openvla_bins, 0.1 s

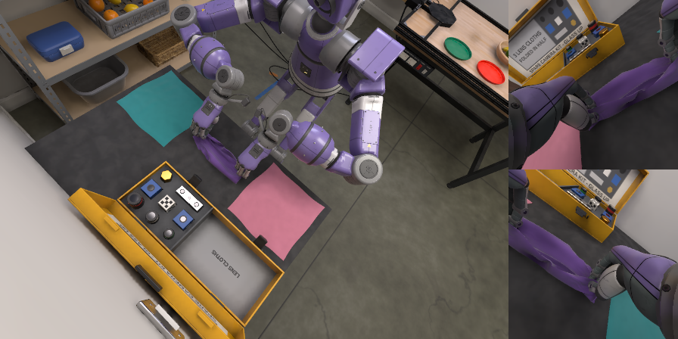R -175 -133 959, -22 41 89, -64 62 -45, 0, tips 17 49 119, 21 62 125, 4 60 124, -13 59 122. L -38 -8 934, -21 41 89, 64 -63 44, 0, tips 17 -47 120, 21 -60 125, 4 -58 124, -12 -57 122. Base. Camera 1663, 21 -40 -89

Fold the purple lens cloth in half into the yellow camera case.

128 128 128 128 128 128 105 128 124 128 128 130 128 128 131 129 128 128 128 128 128 128 128 128 128 107 128 132 128 128 125 128 128 126 128 128 129 128 128 128 128
